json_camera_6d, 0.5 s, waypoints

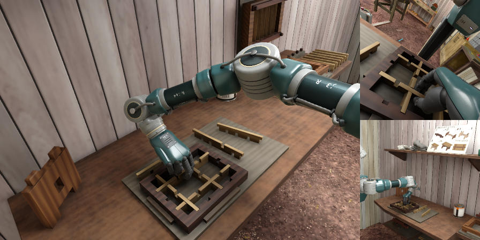R 12 149 697, 22 82 53, 64 29 -71, 5, tips 14 36 125, 23 56 125, 6 57 126, -10 43 56, -22 41 51. Base. Camera 544, -9 -83 -55
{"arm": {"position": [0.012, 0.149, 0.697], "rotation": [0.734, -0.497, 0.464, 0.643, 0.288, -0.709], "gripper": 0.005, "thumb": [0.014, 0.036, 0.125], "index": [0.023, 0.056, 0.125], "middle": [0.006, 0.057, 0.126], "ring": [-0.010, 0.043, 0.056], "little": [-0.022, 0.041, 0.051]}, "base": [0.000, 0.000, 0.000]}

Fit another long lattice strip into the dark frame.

{"arm": {"position": [0.012, 0.149, 0.697], "rotation": [0.733, -0.497, 0.464, 0.644, 0.287, -0.709], "gripper": 0.014, "thumb": [0.014, 0.031, 0.125], "index": [0.024, 0.061, 0.125], "middle": [0.006, 0.062, 0.125], "ring": [-0.010, 0.043, 0.056], "little": [-0.021, 0.041, 0.051]}, "base": [0.000, 0.000, 0.000]}
